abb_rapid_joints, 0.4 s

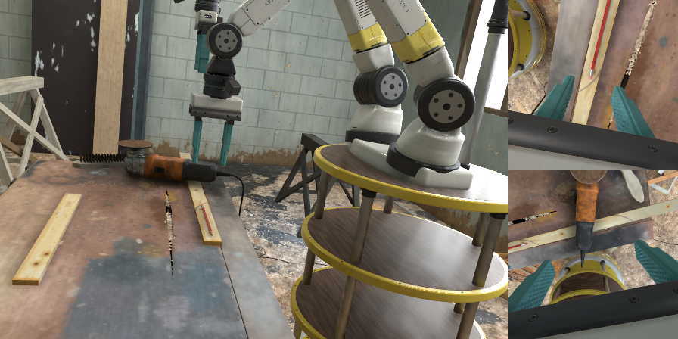R joints -5 24 -3 87 -8 69 5, 616 -172 326, 0 0 -100, 0 -100 0, 110. L joints -24 38 -23 103 8 41 92, 601 96 138, 1 -1 -100, 100 3 1, 52. Camera 733 1080 380, -23 -94 -25, -97 20 13
T_ROB_R: MoveAbsJ [-5.0,23.9,-3.3,87.1,-8.4,69.4,5.0], vmax, fine, tool0;
T_ROB_R: g_MoveTo 110.0;
T_ROB_L: MoveAbsJ [-24.0,38.2,-22.7,103.0,7.5,41.4,91.9], vmax, fine, tool0;
T_ROB_L: g_MoveTo 52.5;

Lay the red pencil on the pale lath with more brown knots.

T_ROB_R: MoveAbsJ [-5.0,23.9,-3.3,87.2,-8.4,69.4,5.0], vmax, fine, tool0;
T_ROB_L: MoveAbsJ [-25.6,35.4,-24.0,101.8,6.3,45.8,92.9], vmax, fine, tool0;
T_ROB_L: g_MoveTo 110.0;
